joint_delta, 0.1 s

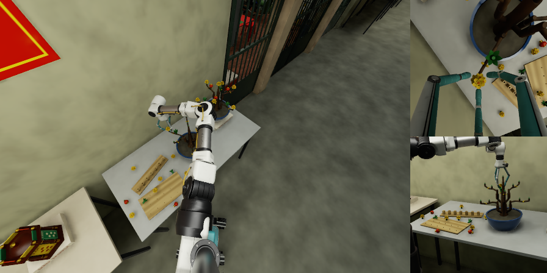R joints 25 96 -43 87 97 -72 -88, 360 -736 258, 0 1 -100, 17 99 1, 45, tips 0 -29 200, 25 14 199, -25 14 199. Torso joints 523. Base. Head -83 58. Camera -19 -83 1254, 6 -52 -85, -99 -12 0

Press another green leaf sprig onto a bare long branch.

R502503502502502496501501t500500500i499500500m499501501 B500500500 E500500
